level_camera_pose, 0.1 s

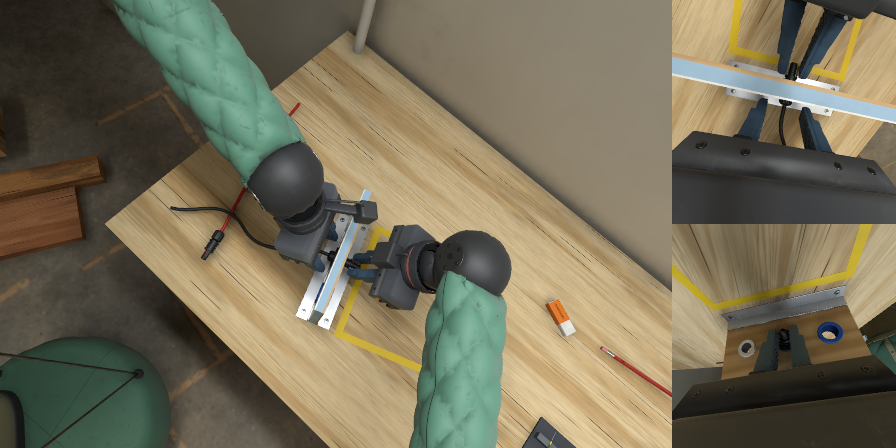R 123 650 169, -49 85 20, -37 1 -93, 16. L 66 644 192, 31 94 -12, -37 0 -93, 45. Camera 717, 12 93 34, 99 -13 0
R531662292451585520463501407016 L517661298531594488463500407045

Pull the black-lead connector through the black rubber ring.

R534662291451585520463501407000 L513654300531594488463500407050
